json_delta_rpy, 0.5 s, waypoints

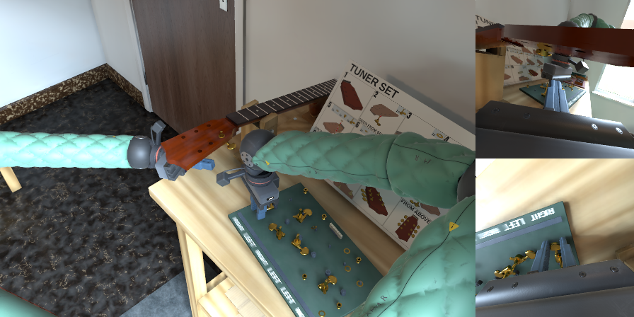R 701 -21 847, 0 0 -100, 63 78 0, 21. L 710 118 935, 6 -98 18, -100 -6 0, 0. Base. Camera 73 -295 1719, 62 33 -71, 46 -89 -1

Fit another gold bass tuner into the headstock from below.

{"right": {"position": {"x": -9.9, "y": 20.3, "z": 57.6}, "rotation": {"roll": 0.2, "pitch": 0.2, "yaw": 41.3}, "grip": 0.00}, "left": {"position": {"x": 0.0, "y": -0.4, "z": 0.4}, "rotation": {"roll": 0.6, "pitch": -0.2, "yaw": 0.2}}}
